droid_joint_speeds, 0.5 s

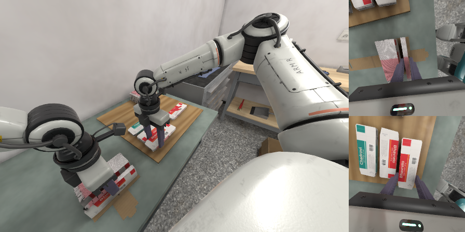R joints 119 36 -124 107 -71 69 132, 442 -172 917, 0 1 -100, -95 -31 -1, 57. L joints 125 10 -122 111 -62 59 7, 360 23 923, 0 0 -100, -97 -25 0, 19. Torso joints 336. Base. Camera 139 -50 1315, 62 -46 -64, -59 -81 0

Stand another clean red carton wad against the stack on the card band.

[0.05, 0.15, 0.15, -0.10, -0.05, 0.01, -0.67, 0.58, 0.10, 0.15, 0.13, -0.06, 0.34, 0.20, 0.15, 0.75, 0.000, 0.000, 0.000, 0.000]
